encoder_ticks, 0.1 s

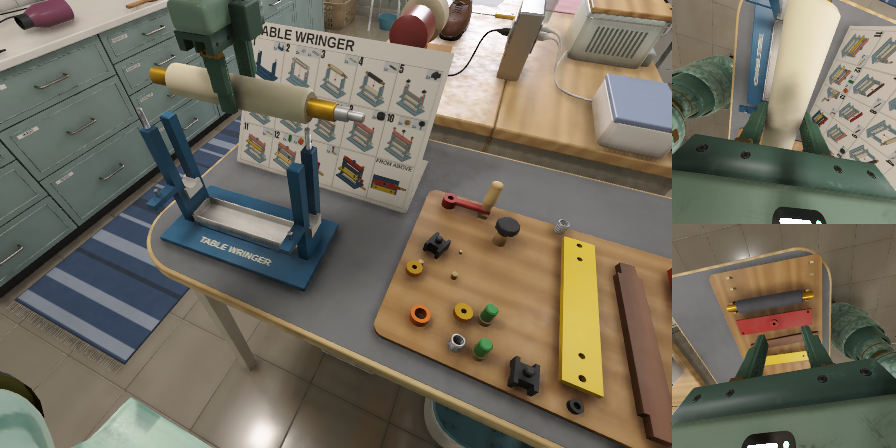R joints 136 63 -111 80 -123 130 56, 507 -458 290, -1 -1 -100, -100 -5 1, 48. L joints 135 55 -112 95 -110 118 -90, 506 334 276, 0 0 -100, 100 6 0, 44. Torso joints 262. Base. Head 25 49. Camera 170 33 494, 60 28 -75, 42 -91 0
3595,2760,781,2958,643,3523,2687,48,3588,2675,778,3125,794,3388,1028,44,262,0,0,2048,2328,2600

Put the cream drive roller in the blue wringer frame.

3595,2761,780,2959,643,3523,2687,48,3613,2729,766,3180,780,3405,1023,34,263,0,0,2048,2328,2600
